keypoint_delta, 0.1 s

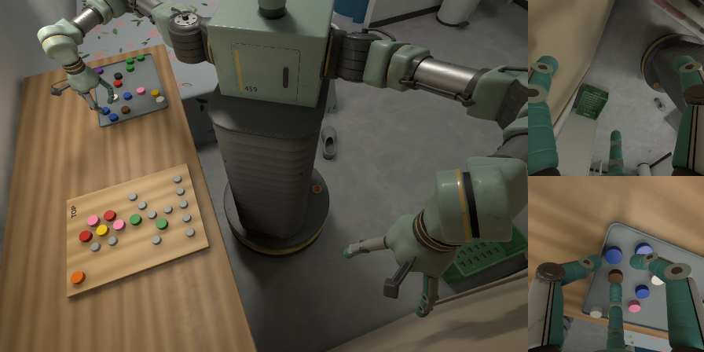R -601 713 753, 1 100 0, -23 0 97, 40, tips 0 -28 146, 25 14 146, -25 14 147. L 216 532 142, 0 100 0, -97 0 23, 142, tips 0 82 147, 71 -41 147, -71 -41 147. Base. Camera 1574, -3 85 53, 100 4 0

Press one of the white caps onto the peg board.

R490502568503501499494500506t500500499i500500500m500500500 L500500500
